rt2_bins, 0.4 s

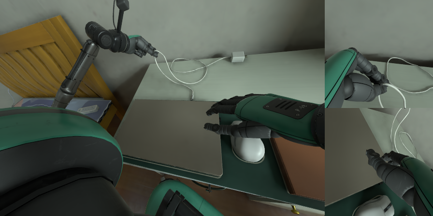R 370 28 841, 2 8 -100, 45 89 8, 24, tips 69 87 86, 31 122 114, 6 131 120, -20 123 116, -44 104 100. L 550 414 894, 47 -45 -76, -69 -72 0, 0, tips 14 -40 125, 24 -45 124, 7 -50 127, -10 -43 56, -22 -42 51. Base. Head 39 35. Camera 216 56 1104, 39 52 -76, 59 -77 -22

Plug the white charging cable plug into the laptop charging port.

0 128 128 128 128 128 128 191 128 128 128 128 128 128 128 128 128 128 128 128 128 128 128 124 138 119 129 130 127 255 128 128 128 128 128 128 128 128 128 128 128 128 128 128 128 128 128 128 128 128
